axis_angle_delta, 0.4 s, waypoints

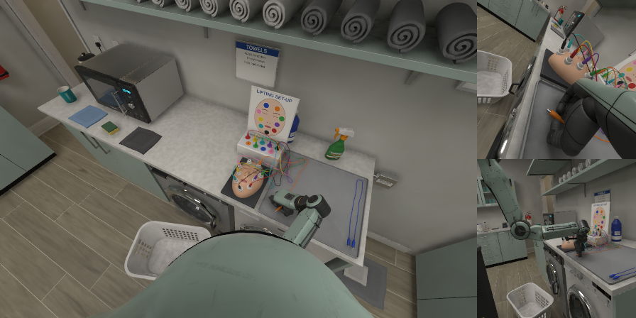R 512 -146 1, 5 1 -100, 66 75 4, 7, tips 22 38 128, 24 75 130, 8 52 89, -13 48 80. Base. Camera 102 9 912, 60 7 -79, 11 -99 0

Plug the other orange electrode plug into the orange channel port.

position: 0.0 0.0 -0.3; rotation: -0.05 0.86 0.50 0.1; gripper: 0.0; thumb: 0.0 0.6 -0.2; index: 0.1 -0.6 -0.2; middle: 0.0 0.0 -0.4; ring: 0.0 0.0 -0.3
